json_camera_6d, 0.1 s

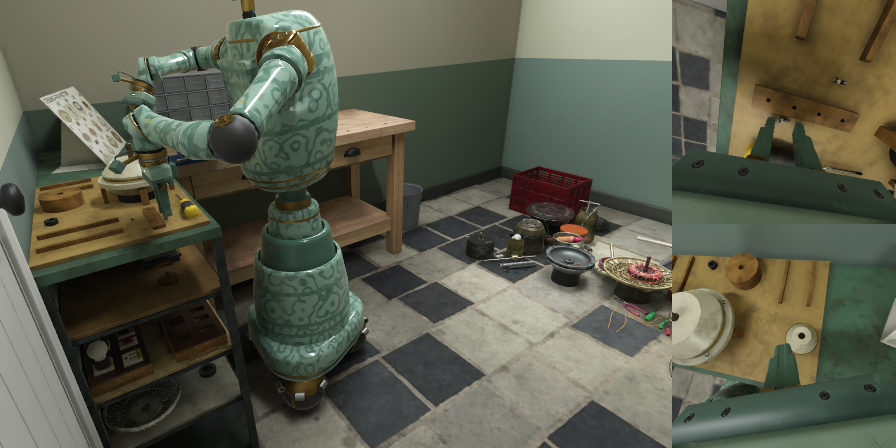R -680 -315 1352, -30 95 -7, -81 -22 55, 0. L -427 -36 1029, 5 91 42, -58 -32 75, 26. Base. Camera 1237, -5 -91 -42
{"right": {"position": [-0.680, -0.315, 1.352], "rotation": [-0.505, -0.222, -0.834, -0.808, -0.217, 0.547], "gripper": 0.000}, "left": {"position": [-0.427, -0.036, 1.029], "rotation": [-0.812, 0.280, -0.513, -0.582, -0.319, 0.748], "gripper": 0.026}, "base": [0.000, 0.000, 0.000]}

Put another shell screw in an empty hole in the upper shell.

{"right": {"position": [-0.680, -0.315, 1.352], "rotation": [-0.505, -0.222, -0.834, -0.808, -0.217, 0.547], "gripper": 0.000}, "left": {"position": [-0.427, -0.031, 1.032], "rotation": [-0.807, 0.283, -0.519, -0.589, -0.316, 0.743], "gripper": 0.026}, "base": [0.000, 0.000, 0.000]}
